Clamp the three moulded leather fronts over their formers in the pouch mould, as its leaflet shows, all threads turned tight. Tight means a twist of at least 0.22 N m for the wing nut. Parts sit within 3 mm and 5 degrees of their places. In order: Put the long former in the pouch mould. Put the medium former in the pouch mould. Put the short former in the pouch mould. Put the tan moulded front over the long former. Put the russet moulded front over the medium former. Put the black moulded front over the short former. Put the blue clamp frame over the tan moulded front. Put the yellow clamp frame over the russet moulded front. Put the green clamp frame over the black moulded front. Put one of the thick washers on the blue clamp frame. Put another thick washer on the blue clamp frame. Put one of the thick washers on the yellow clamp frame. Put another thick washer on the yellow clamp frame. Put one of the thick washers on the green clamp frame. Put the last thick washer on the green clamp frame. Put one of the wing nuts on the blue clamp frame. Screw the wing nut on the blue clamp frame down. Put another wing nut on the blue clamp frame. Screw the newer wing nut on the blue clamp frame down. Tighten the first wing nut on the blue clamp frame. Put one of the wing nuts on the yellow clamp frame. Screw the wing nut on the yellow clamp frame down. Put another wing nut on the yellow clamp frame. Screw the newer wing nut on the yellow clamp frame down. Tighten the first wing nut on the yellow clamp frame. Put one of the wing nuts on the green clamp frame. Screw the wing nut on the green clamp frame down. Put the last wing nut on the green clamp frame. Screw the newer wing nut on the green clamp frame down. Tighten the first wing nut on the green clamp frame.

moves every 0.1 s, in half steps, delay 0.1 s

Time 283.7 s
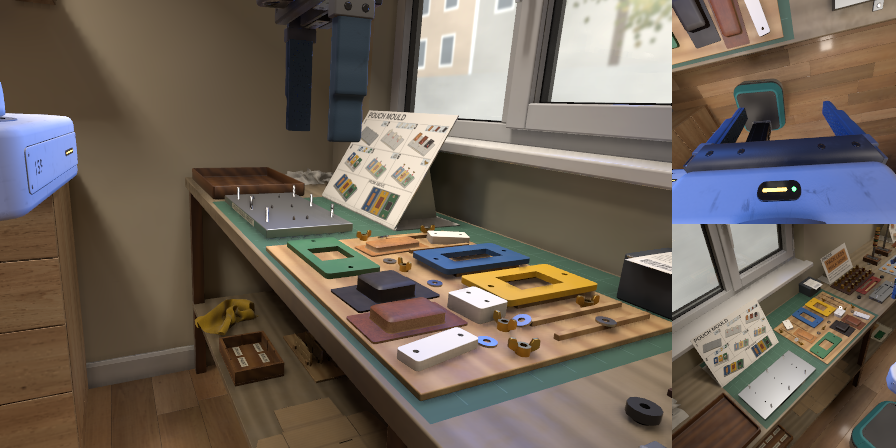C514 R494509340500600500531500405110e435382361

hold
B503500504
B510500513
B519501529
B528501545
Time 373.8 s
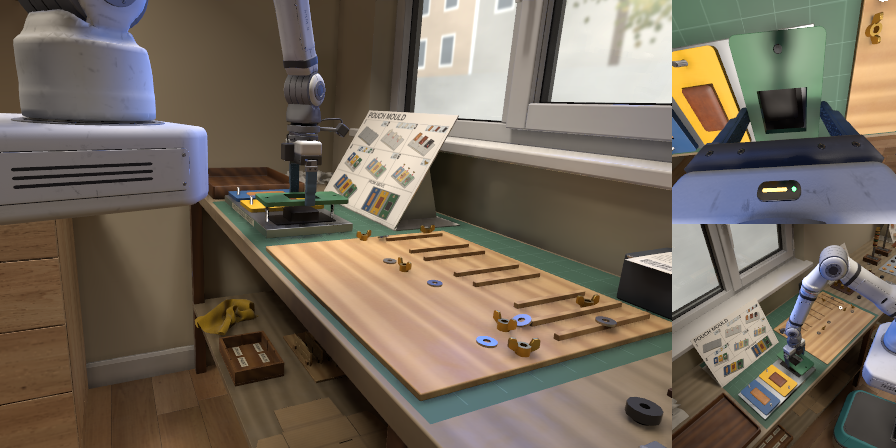C514 R484555502500600500539500408099e464412468

hold
hold
R500504500
R500508500500498500500
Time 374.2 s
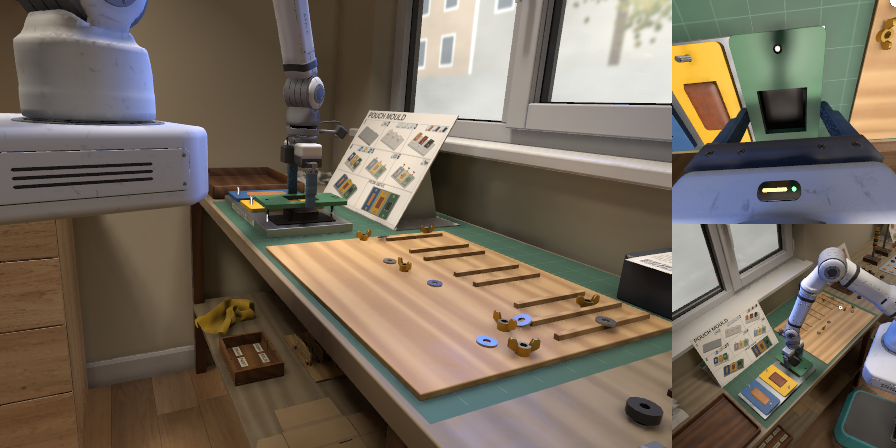C514 R484556503499600501542501409099e464413468

R500512500
R500516500
R500518500
R502518501
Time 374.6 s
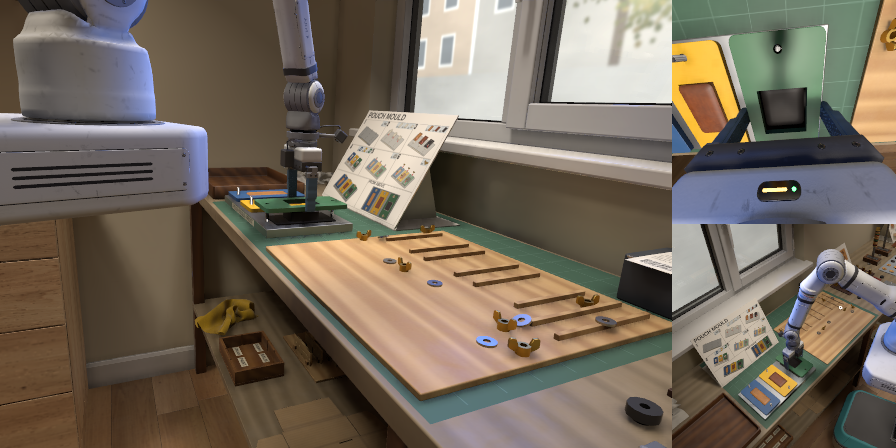C514 R484559503499600500542501409099e465415470

R500518500
R500518500
R500518500
R500518500
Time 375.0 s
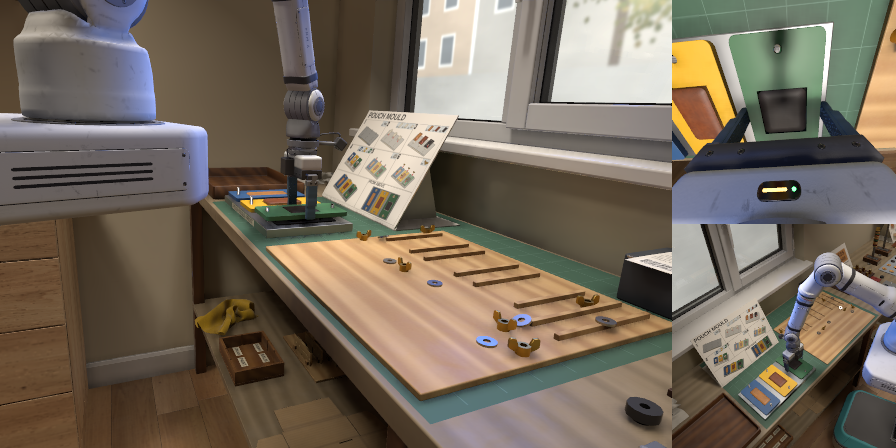C514 R484563503499600500542501409099e466418472

R500512497
hold
R500502500
R500502500
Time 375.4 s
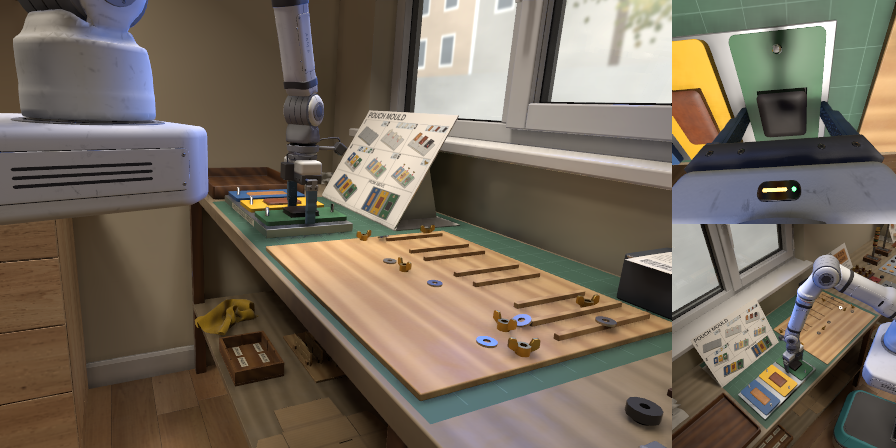C514 R484565503499600500542500409099e467420473

R500502500500500500511
hold
hold
hold
hold
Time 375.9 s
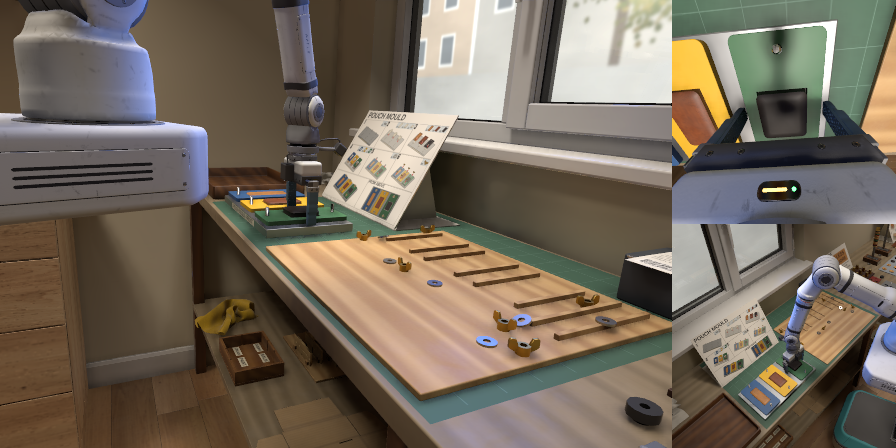C514 R484565503499600500542500409110e467420473

hold
R502466497500500500460
R507436488500500500460
R526432460501500498460
R548452428
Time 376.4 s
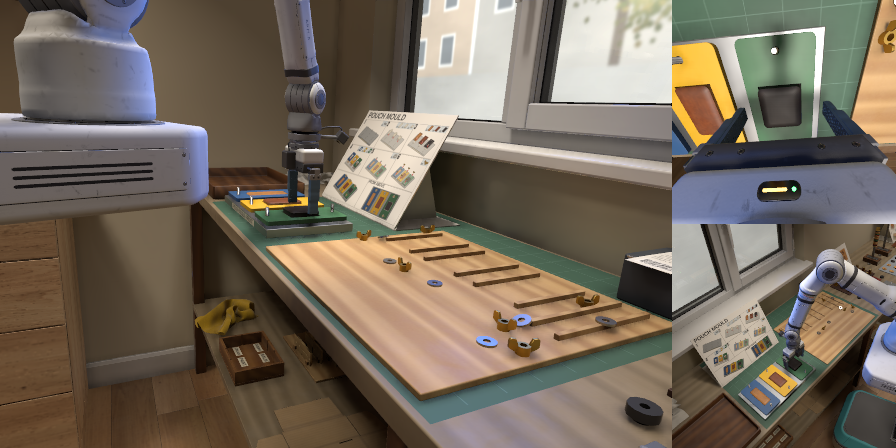C514 R485559502500600500542500409110e466415469

R561474411
R565488406
R565496406
R566500405498500499460
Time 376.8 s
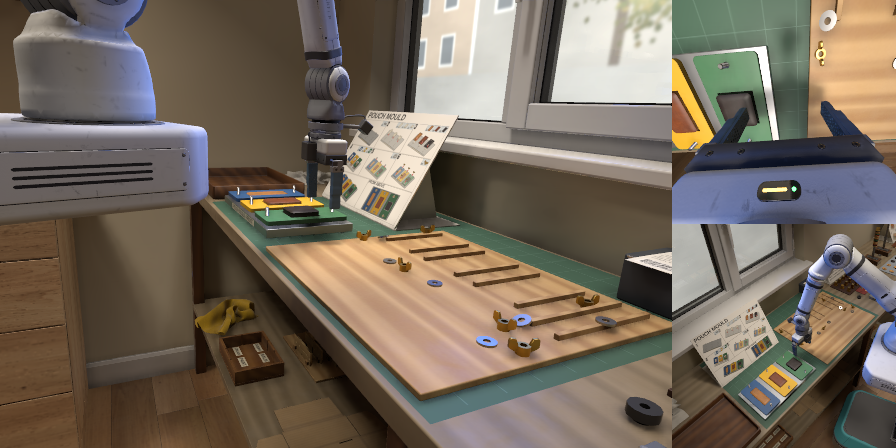C514 R498552483500600501542501409100e473407457

R565500403498500499460
R565500403498502499460
R563500405500500500460
R566500405499500502463
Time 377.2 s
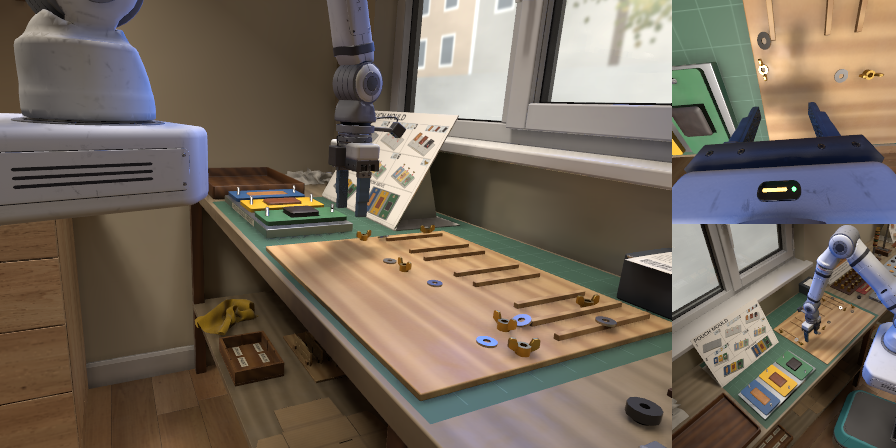C514 R509552465500600501542501409069e484406445

R566500405
R565500403498500499500
R563500405
R565502406
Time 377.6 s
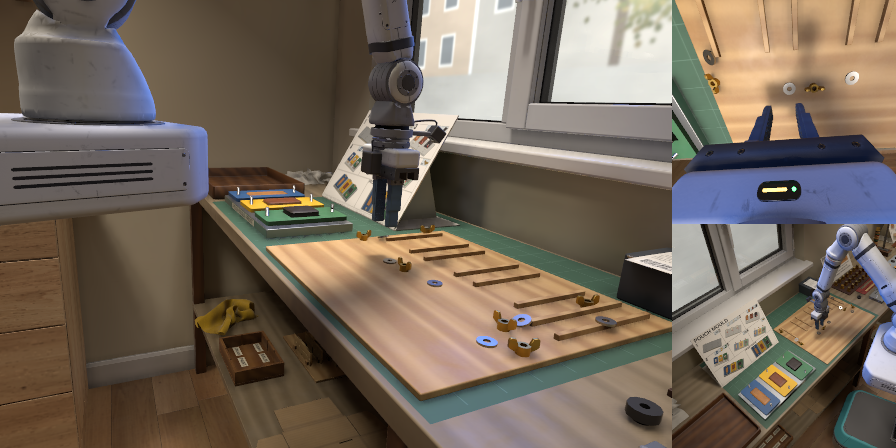C514 R524552442499600501542501409032e494406431

R565506406
R563512409
R549524427
R532534452
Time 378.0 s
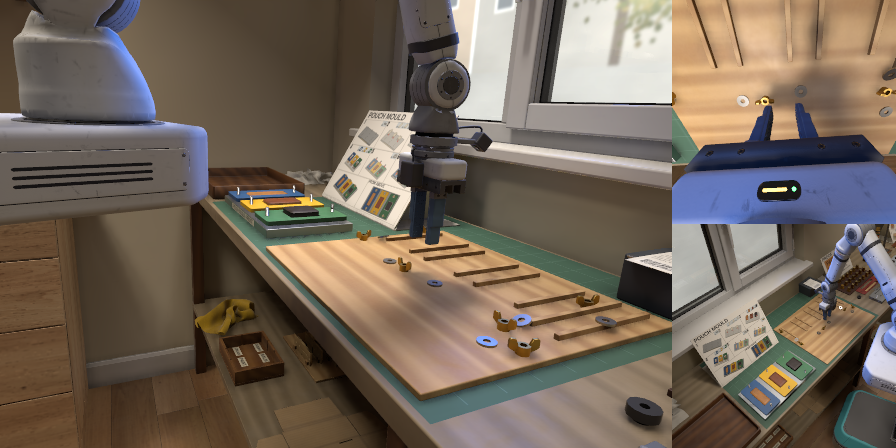C514 R538554423499600501542501409032e501409416

R514524478
R505508494
hold
hold
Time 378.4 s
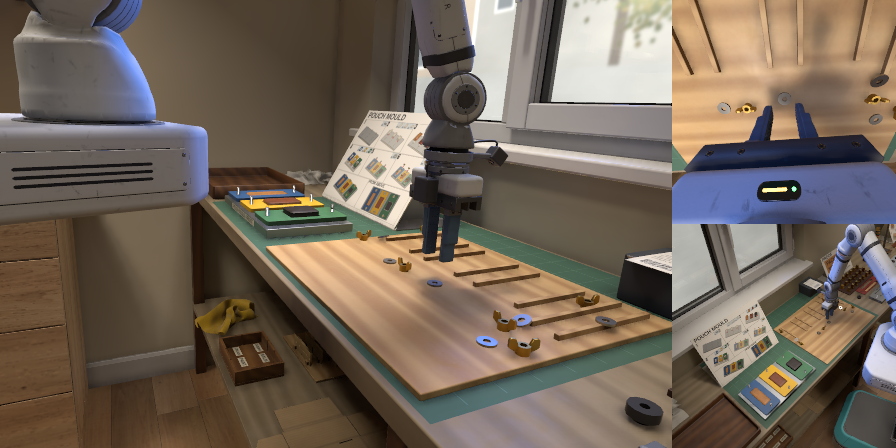C514 R540558419500600501542501409032e505413412

R500516500
R501532498
R501542498
R503540500
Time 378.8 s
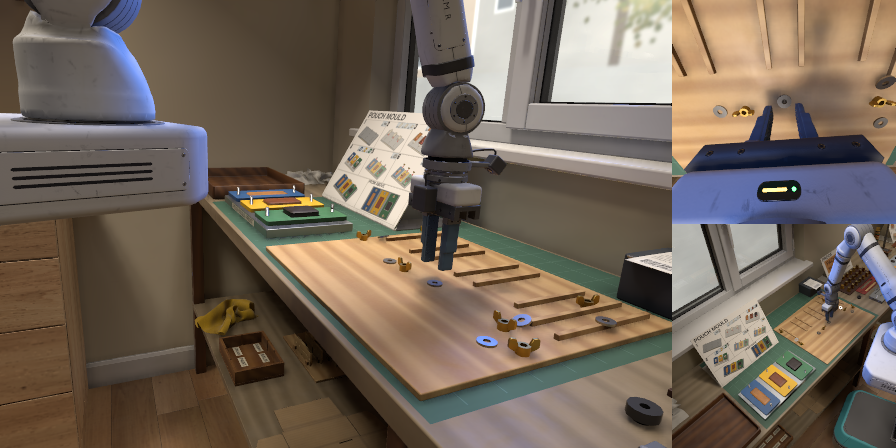C514 R541562418500600500542501409032e507416413

R502534501
R500528500
R500516500
hold
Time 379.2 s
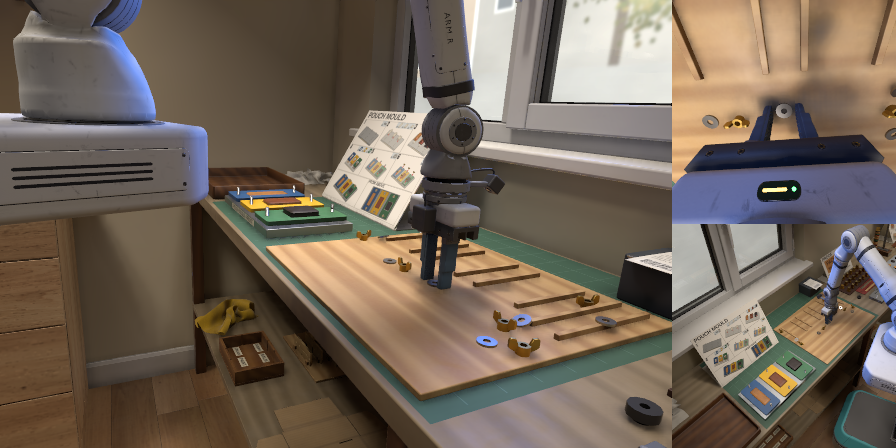C514 R541569419500600500542501409032e511422413

R500504500
R500502500
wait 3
R500500500500500500504
R500498500
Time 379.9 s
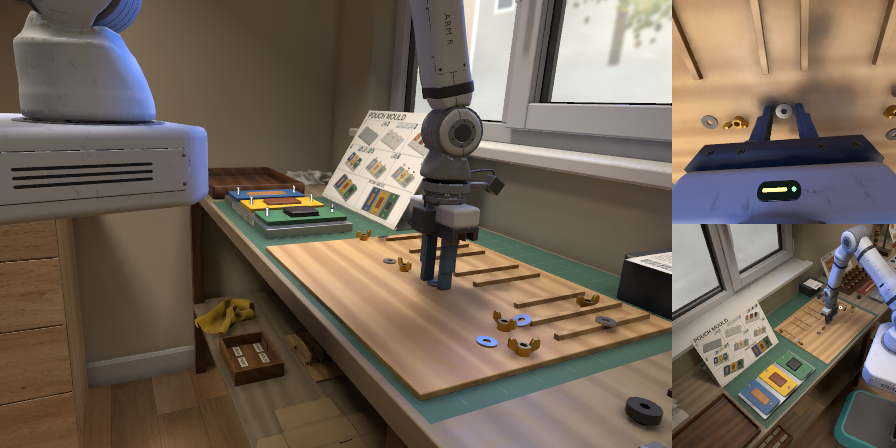C514 R541569418500600500542500409032e511422413

R500486500
R500472500
R498464499
R498464499
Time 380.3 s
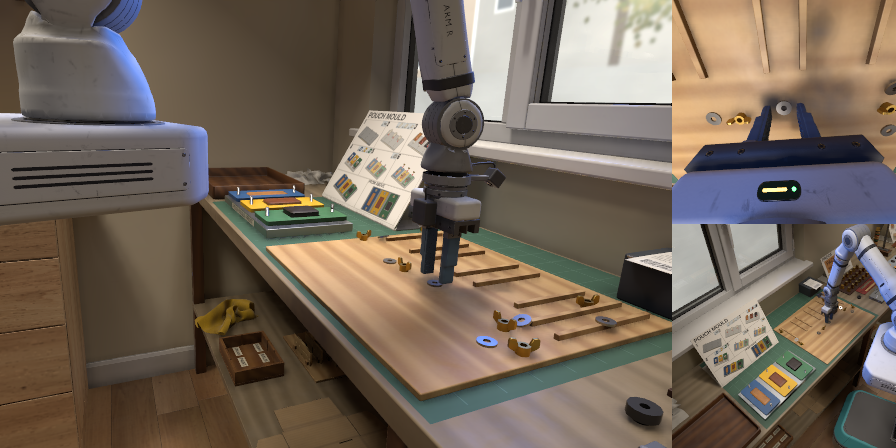C514 R541566419500600500542500409036e510420413

R500464500
R500466500
R500478500
R500492500
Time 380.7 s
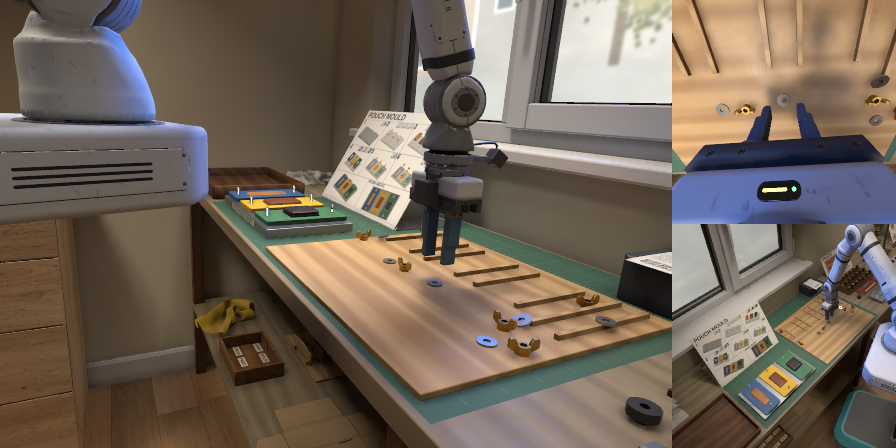C514 R541558418500600500542500409036e506414412

hold
hold
R498476499
R500458500500504500496
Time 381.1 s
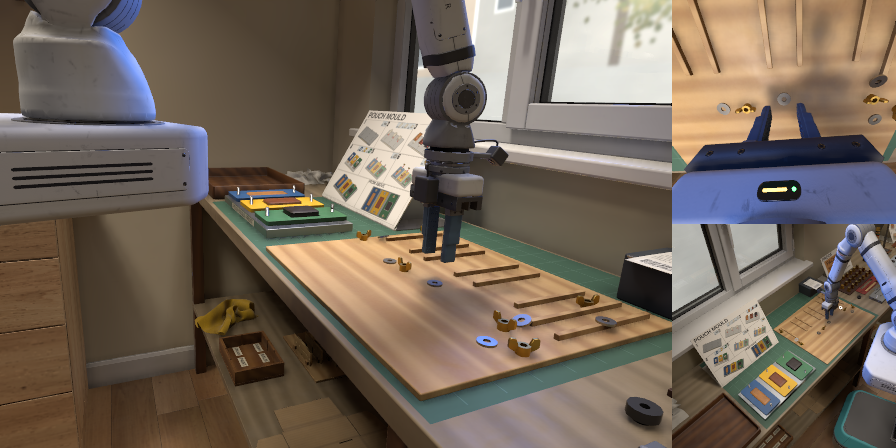C514 R541558418500600500542500409036e505413412

R500474500500520500500
R500508500500536500500
R502528501500538500500
R500528500500528500500
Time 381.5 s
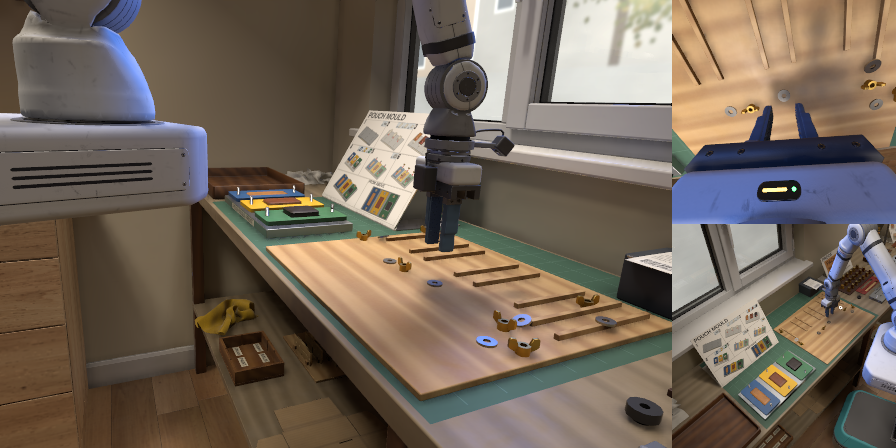C514 R541554418500600500530500404032e503410412

R498518499
R500506500500504500500
hold
hold
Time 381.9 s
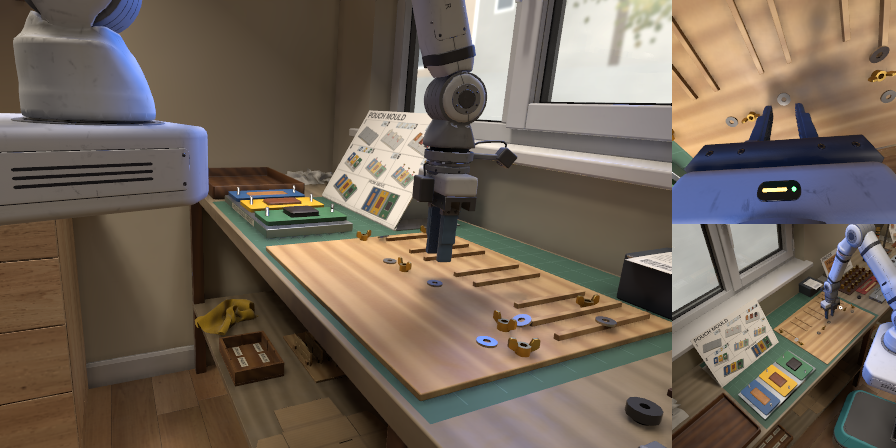C514 R541558419500600500517500401032e505413412

R498516499
R500534500
R500542500
R500538500
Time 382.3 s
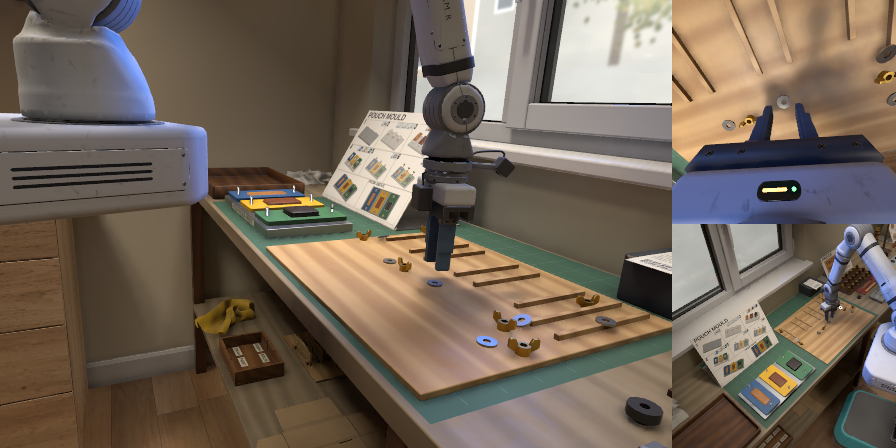C514 R541562419500600500517500401032e507416413

R500534500
R500528500
R500516500
hold
